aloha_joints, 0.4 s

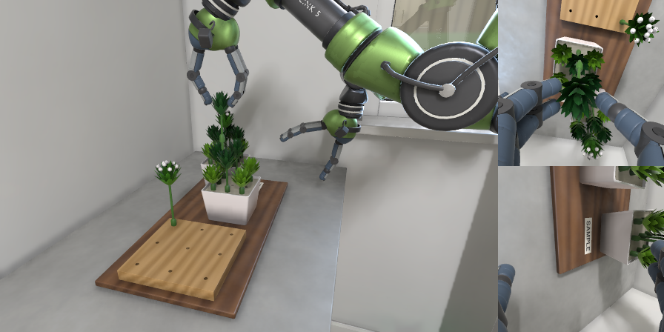R joints 6 -19 129 0 -106 0, 436 -257 945, 69 -7 -72, 71 -7 70, 126, tips 0 -75 146, 12 74 147, -12 74 147. L joints -30 38 89 -9 -87 -157, 631 -99 1122, -1 -14 -99, 99 -13 0, 33, tips 0 23 148, 12 -27 149, -12 -28 149. Torso joints 696. Base. Camera 539 500 1216, 5 -93 -37, -100 -6 0
[-0.525, 0.666, 1.557, -0.152, -1.520, -2.741, 0.26, 0.000, 0.023, 0.148, 0.012, -0.027, 0.149, -0.012, -0.028, 0.149, 0.101, -0.325, 2.253, 0.002, -1.851, -0.001, 1.00, 0.000, -0.075, 0.146, 0.012, 0.074, 0.147, -0.012, 0.074, 0.147, 0.696, 0.000, 0.000, 0.000]

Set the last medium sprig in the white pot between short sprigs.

[-0.626, 0.562, 1.573, -0.184, -1.447, -2.679, 0.15, 0.000, 0.017, 0.147, 0.012, -0.021, 0.147, -0.012, -0.024, 0.148, 0.100, -0.324, 2.251, 0.002, -1.851, 0.000, 1.00, 0.000, -0.075, 0.146, 0.012, 0.074, 0.147, -0.012, 0.074, 0.147, 0.696, 0.000, 0.000, 0.000]
